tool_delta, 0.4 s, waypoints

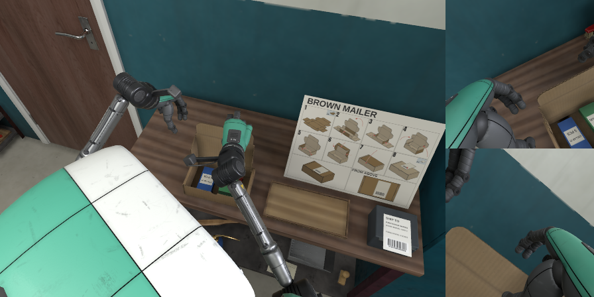R 26 709 604, 11 80 59, 11 -60 79, 60, tips 15 9 124, 24 84 125, 7 84 125, -10 40 66, -22 39 60. L -136 683 624, 21 97 -15, -28 -8 -96, 43, tips 15 -17 124, 23 -75 125, 6 -76 125, -10 -40 66, -21 -39 60. Base. Camera 1737, -1 79 61, 100 1 0

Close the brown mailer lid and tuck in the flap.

R498511508499498506501t500500500i500500500m500500500r500500500l500500500 L500500500500500500499t500500500i500501500m500501500r500500500l500500499 B500500500
